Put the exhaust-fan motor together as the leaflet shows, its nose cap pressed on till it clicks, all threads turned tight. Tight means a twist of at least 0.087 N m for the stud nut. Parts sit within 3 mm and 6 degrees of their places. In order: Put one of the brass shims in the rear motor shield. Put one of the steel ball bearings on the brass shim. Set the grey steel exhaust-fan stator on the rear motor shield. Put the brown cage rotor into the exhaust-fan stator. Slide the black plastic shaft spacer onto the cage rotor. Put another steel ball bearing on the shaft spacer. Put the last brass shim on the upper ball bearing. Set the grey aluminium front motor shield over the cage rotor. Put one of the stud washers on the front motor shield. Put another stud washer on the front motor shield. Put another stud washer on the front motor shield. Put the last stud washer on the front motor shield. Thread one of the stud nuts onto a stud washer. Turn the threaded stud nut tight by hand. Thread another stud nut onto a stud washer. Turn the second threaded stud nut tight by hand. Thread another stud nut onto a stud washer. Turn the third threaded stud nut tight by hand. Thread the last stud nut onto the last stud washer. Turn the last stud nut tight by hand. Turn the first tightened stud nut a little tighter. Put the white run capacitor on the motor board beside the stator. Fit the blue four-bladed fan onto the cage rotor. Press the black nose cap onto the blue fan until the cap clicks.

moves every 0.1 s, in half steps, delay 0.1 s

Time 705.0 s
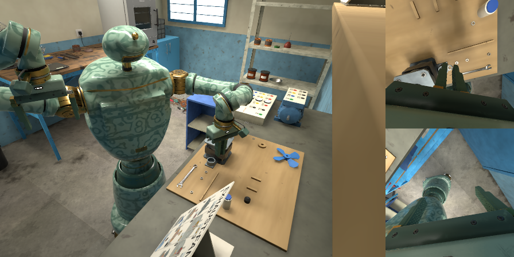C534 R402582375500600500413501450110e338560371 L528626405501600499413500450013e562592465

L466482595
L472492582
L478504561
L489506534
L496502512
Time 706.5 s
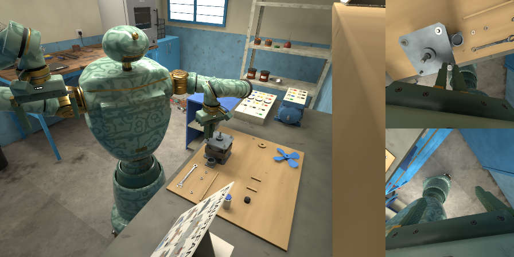C534 R402582375500600500413501450110e338560371 L522628424500600500413500451013e565594478

L499510502
L499510502
L500510500
L500512500500500500510
L499508502
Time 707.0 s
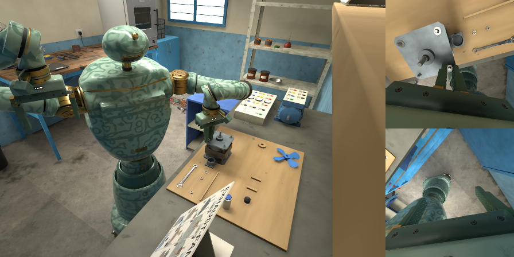C534 R402582375500600500413501450110e338560371 L522631424500600500413500451023e565596478

hold
hold
L502464501
L506432502
L523432513
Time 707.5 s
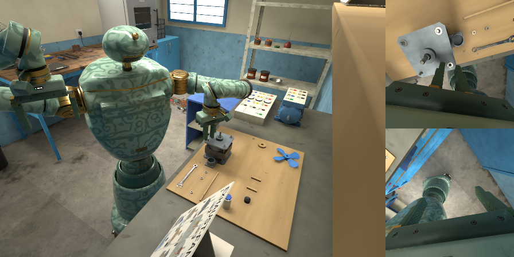C534 R403582375500600500413501450110e338560371 L523624424500600500413500451023e565592478

L543448526
L566472539
L580494547
L582514548
L580530544
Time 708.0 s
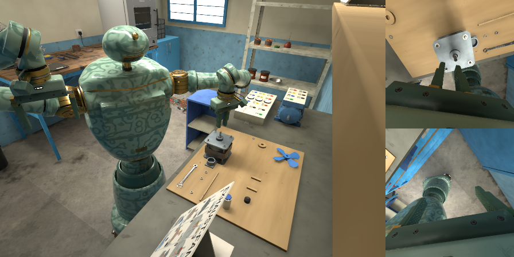C534 R403582375500600500413501450110e338560371 L540619434499600500413499451023e565588498

L577542545
L580548547
L580552547
L578552546
L578552546
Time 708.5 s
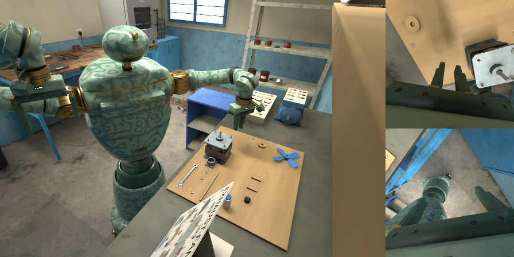C534 R402582375501600500413501450110e338560371 L562632447499600500413499451023e560591517

L578552546
L578550546
L575550543
L561544535
L546536526
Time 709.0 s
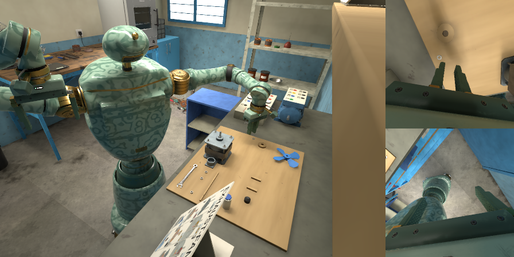C534 R403582375500600500413501450110e338560371 L584646459499600500413499451023e556591525

L523520513
L506508505
hold
hold
L498514499
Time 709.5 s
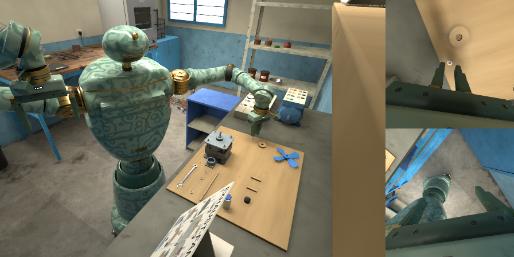C534 R402582375500600500413501450110e338560371 L585648460500600500413500451023e556591526

L497528500
L499526502
L500516500
L500510500500498500500
L500508500
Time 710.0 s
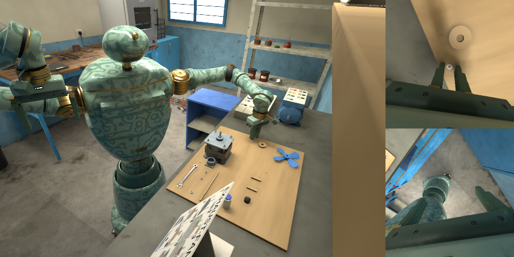C534 R402582375500600500413501450110e338560371 L585654460500600500413500450023e556591525

hold
L499502502
L499502502500500500487
hold
hold
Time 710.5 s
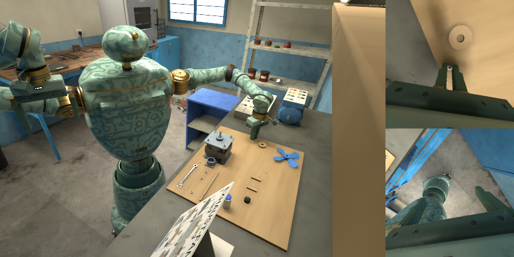C534 R402582375500600500413501450110e338560371 L585654460500600500414500450013e556591525

hold
hold
hold
L490476497
L476452492
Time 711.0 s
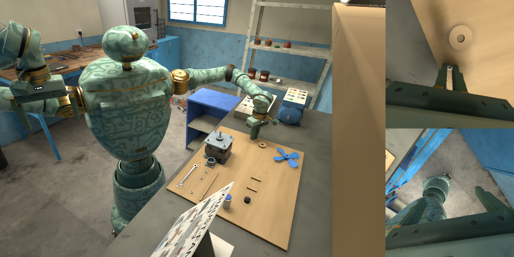C534 R403582375500600500413500450110e338560371 L585653460500600500414500450013e556591525

L451446482
L428452475
L419456470
L416456468
L415454469
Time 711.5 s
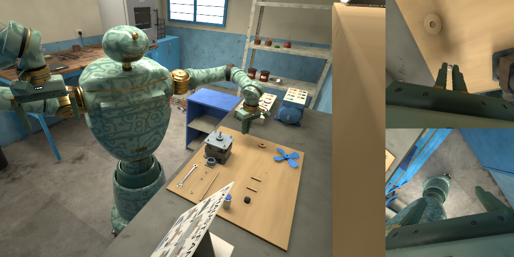C534 R403582375500600500413500450110e338560371 L566639453501600500414501450013e557590524

L415454469
L415456469
L415456469
L415458469e524494440
L417462470
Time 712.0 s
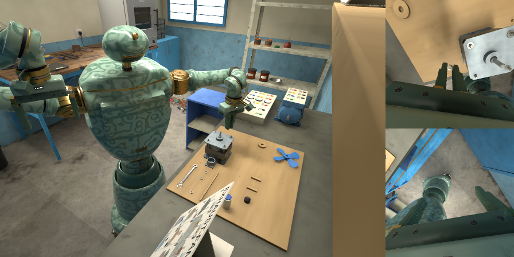C534 R403582375500600500413500450110e338560371 L543627444501600500414501450013e562590511

L428476475
L446494481
L470500489
L490500497
hold
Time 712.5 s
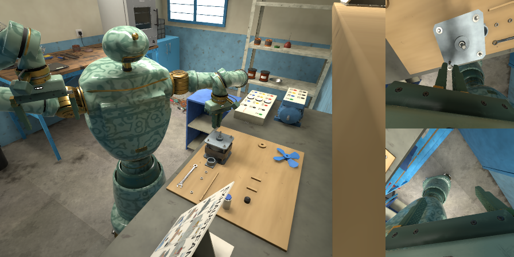C534 R403582375500600500413500450110e338560371 L531625440500600500413500450013e564590501

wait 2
L500504500
L500508500
L500510503
L500510503
L502510501
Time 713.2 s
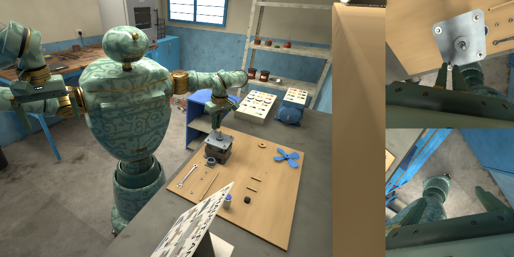C534 R402582375500600500413501450110e338560371 L531627440500600501414500450013e564591501

L500512500
L500512500
L500510500
L499510502
L499510502
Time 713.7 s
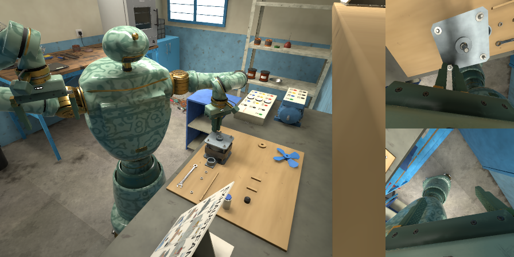C534 R402582375500600500413501450110e338560371 L532630440500600500413500450013e564592502

L499510502500500500510
hold
L500500500
hold
hold
hold
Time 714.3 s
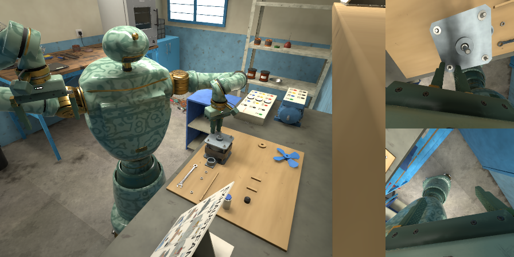C534 R402582375500600500413501450110e338560371 L532632440500600501413500450023e564592502

L500466500
L498434493500498500500
L489436469500488500500
L483454441500480500497
L478476424500474500500
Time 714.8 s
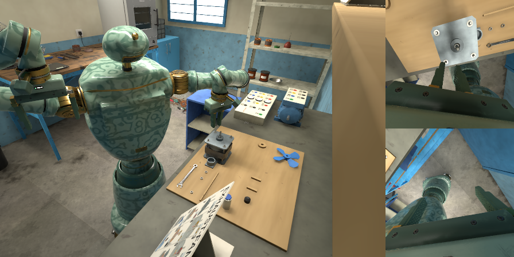C534 R402582375500600500413500450110e338560371 L530619434500600500418500443023e565588491

L475496418500470500500
L474524419498470499500
L475548422498472499500
L478562427498474499500
L479570436497476500500
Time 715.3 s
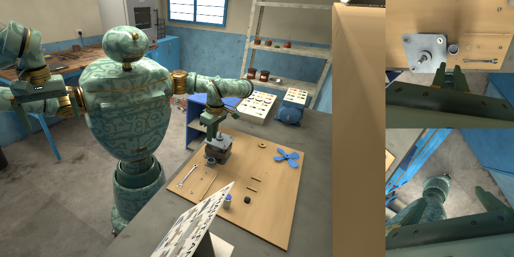C534 R402582374500600500413500450110e338560371 L523627412500600501436501423020e563593467

L480580441497478500500
L484586449497482500500
L488576463498486499500
L491558475498490499500
L496532489
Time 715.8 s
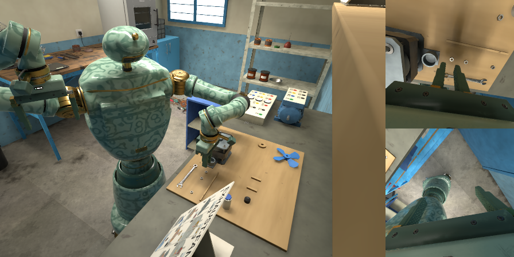C534 R402582374500600500413500450110e338560371 L519648399500600501449501414020e558605458

hold
L500500500
hold
L500502500
L502512501500498500500
L506522502500496500500
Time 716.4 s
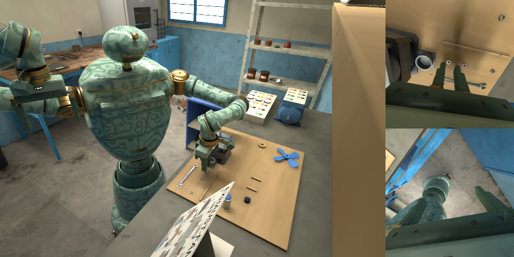C534 R402582374500600500413501450110e338560371 L519649399500600500449500414020e558607458

L504522501
L502516501
L499512502
L499508502
hold
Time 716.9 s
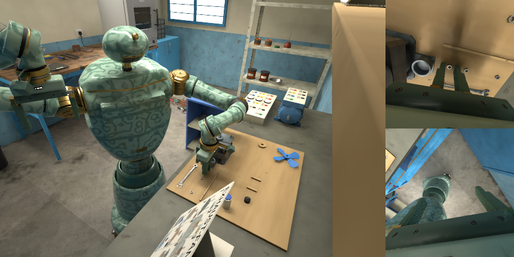C534 R402582375500600500413501450110e338560371 L520654399500600500451500413020e558610459

L500502500
L500500500499500502488
hold
L499498502500500500500
hold
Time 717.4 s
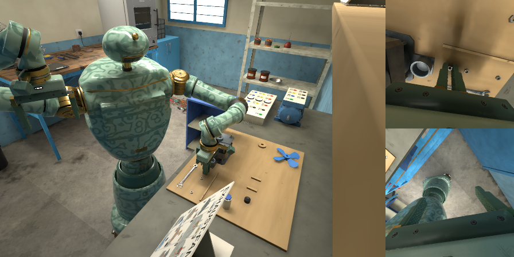C534 R402582375500600500413501450110e338560371 L520654399500600500451500413010e558610459

hold
L500500500500500500497
L500500500500500500504
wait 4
L505466506500482500500
L513434513500462500500
L522426520500440500500
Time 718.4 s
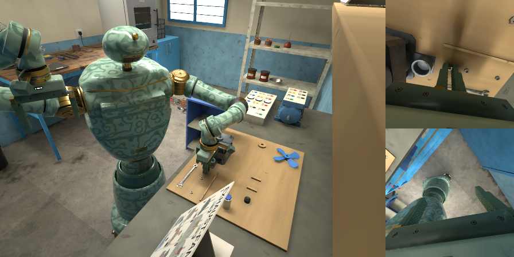C534 R403582374500600500413501450110e338560371 L521649399500600500459500409009e559607460

L529430525500420500500e513462523
L530434526503410500500e515456527
L532436527503408500500e515454529
L532444527500410500500e512464530
L532454527500410500500e509468530
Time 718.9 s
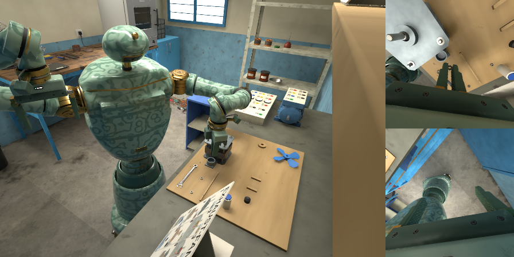C534 R402582375500600500413501450110e338560371 L529631406500600500536500407009e563596467

L531464529500410500500e508476532
L529476528500412500500e507482533
L529488525502416501500
L524498521502428501500
L515502514501458498500
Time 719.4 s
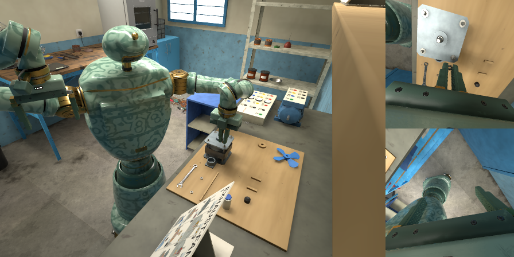C534 R402582375500600500413501450110e338560371 L537624413499600500593501463009e565593476

L505502504501486498500
L500498500
hold
L499500502
L499504502
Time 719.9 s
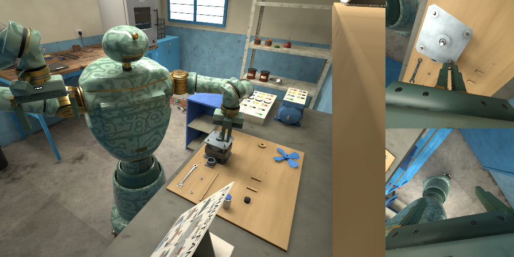C534 R402582375500600500413501450110e338560371 L538624414500600500597500475009e565593477

L500508500
L500510500
L500510500
L499510502
L499510502
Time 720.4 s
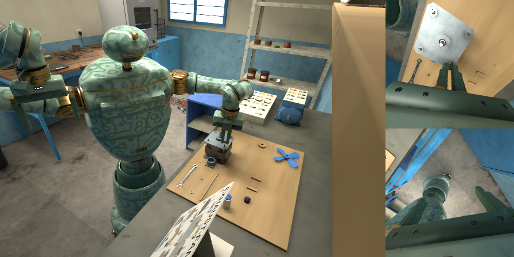C534 R402582375500600500413501450110e338560371 L538627414500600500597500474009e565595477

L500510500
L502510501
L502512501
L499510502
hold
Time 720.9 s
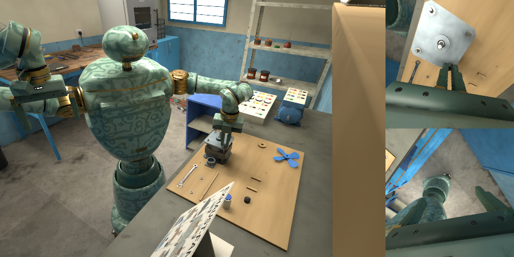C534 R403582375500600500413501450110e338560371 L539630414500600500597500474009e565597478

hold
L499502502500550500500
L499502502500598500500
L499502502500614500500
L497502500502618501500
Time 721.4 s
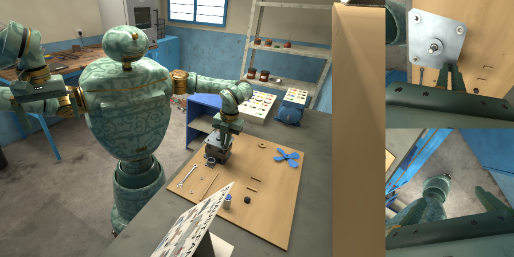C534 R402582375500600500413501450110e338560371 L539630414500600500574500433009e565594479

L497502500502618501500
L499502502500616500500
L499502502500616500500
L499502502500618500500
L497502500502618501500
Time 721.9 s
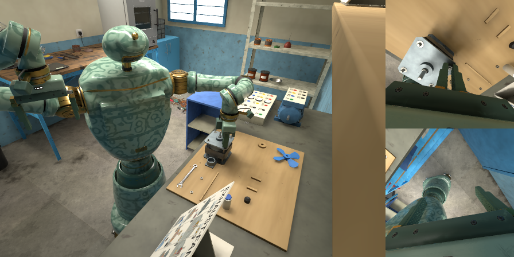C534 R402582375500600500413501450110e338560371 L538630414500600500473500404009e565589480

L497502500502616501500
L497502500500618500500
L499502502500618500500
L499502502502616501500
L497502500502618501500
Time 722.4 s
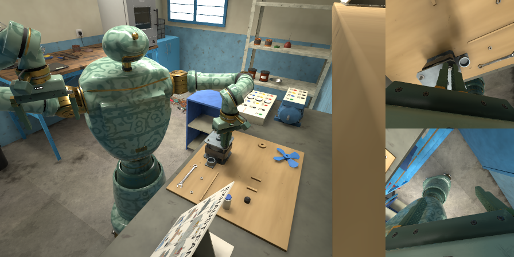C534 R402582375500600500413501450110e338560371 L538630414500600500402500482009e565585480

L497502500500618500500
L499502502500616500500
L499502502502616501500
L499502502502618501500
L499502502502616501500
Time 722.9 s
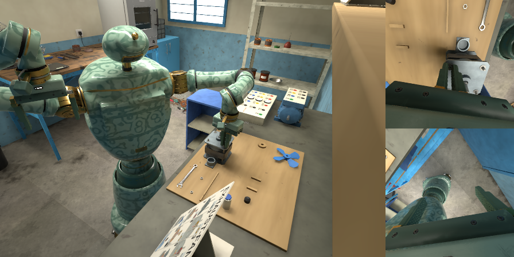C534 R402582375500600500413501450110e338560371 L538630414500600500441500581009e564581481

L499502502502616501500
L499502502500618500500
L499502502500614500500
L499502502502604501500
L499502502503590500510
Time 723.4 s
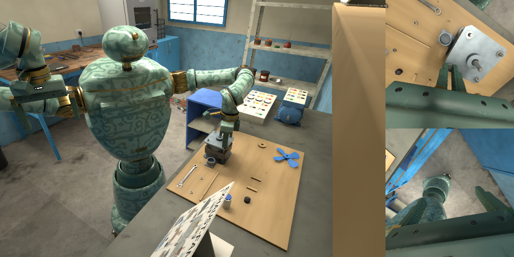C534 R402582375500600500413501450110e338560371 L538630414500600499544501590009e564578482

L499502502501554498508
L499500502500518500500
hold
hold
hold
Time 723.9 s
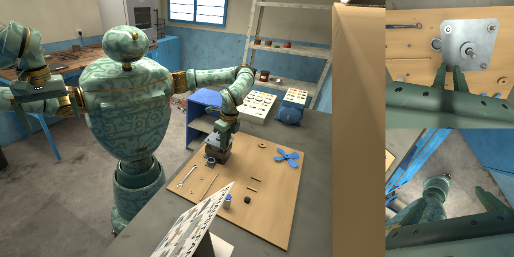C534 R402582375500600500413501450110e338560371 L538631414500600500571500571017e564578481

L500498500500450500500
L500496500500400500500
L500498500500386500500
L500500500500384500500e501508498
L500500500498384499500
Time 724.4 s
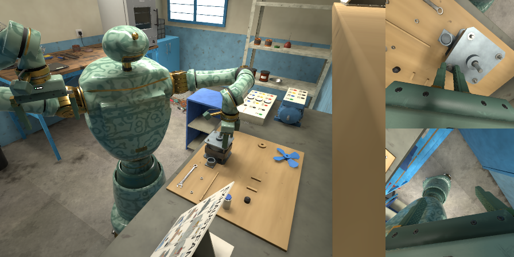C534 R403582375500600500413501450110e338560371 L538630414500600500497500600017e564580481

L499498502498384499500
L499498502500384500500
L500500500500384500500
L499500502500382500500
L499500502498384499500
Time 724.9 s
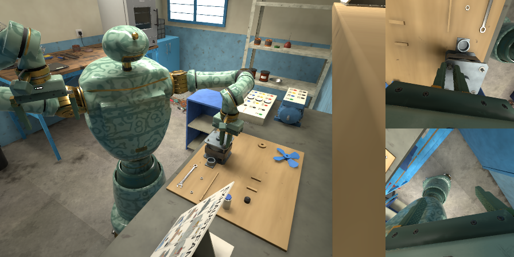C534 R402582374500600500413501450110e338560371 L538630414500600500409500541017e565583481

L499500502498384499500
L500500500500384500500
L500498500500384500500e501510498
L500498500500386500500
L499500502500384500500
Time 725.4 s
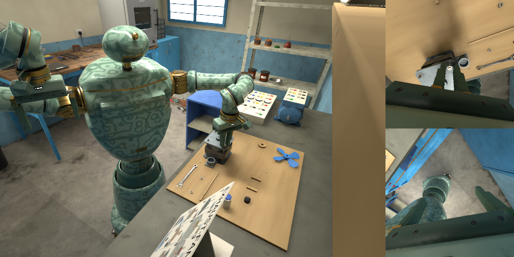C534 R402582375500600500413501450110e338560371 L538630414500600500430500429017e565587480

L499500502500384500500
L499500502500384500500
L500500500500384500500
L498500499500384500500
L499500502500384500500
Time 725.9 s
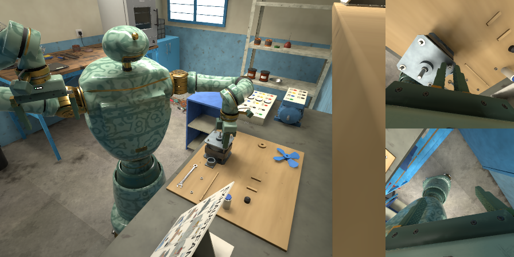C534 R402582375500600500413501450110e338560371 L538630414500600500523500403017e565592479

L499498502501384498500
L500498500501386498500
L500500500500396500500
L499500502500414500490
L499500502500448500500
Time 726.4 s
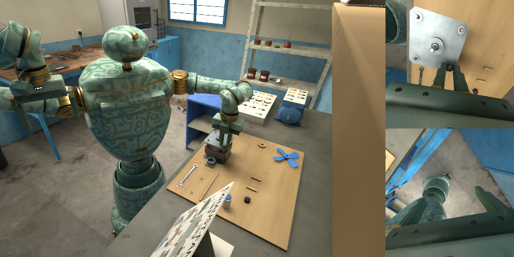C534 R403582375500600500413501450110e338560371 L538630414500600500594500467010e565597478

hold
L499500502500498500500
L499500502500500500497
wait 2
L499500502500550500500
L499500502500600500500
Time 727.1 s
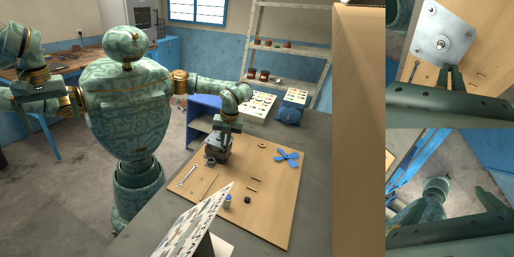C534 R403582375500600500413501450110e338560371 L538630414500600500595500470009e565596478

L499500502502616501500
L499500502502616501500
L499500502500618500500
L499500502500616500500
L499500502500616500500
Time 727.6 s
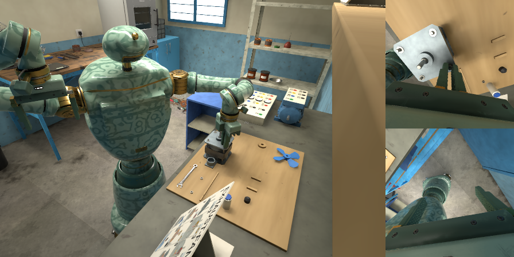C534 R403582375500600500413500450110e338560371 L538630414500600500516500401009e565591479

L499500502500616500500
L499500502500616500500
L499500502500616500500
L499500502500616500500
L499500502502614501500
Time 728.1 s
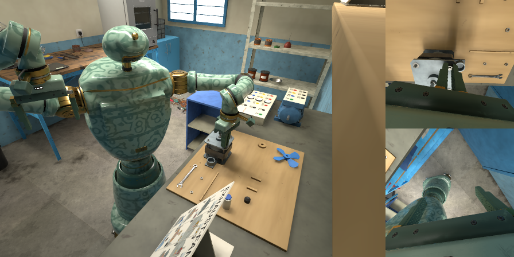C534 R402582375500600500413501450110e338560371 L538630414500600500419500442009e565586480

L499500502500616500500
L499500502500618500500
L499500502500616500500
L499500502500616500500
L499500502502616501500
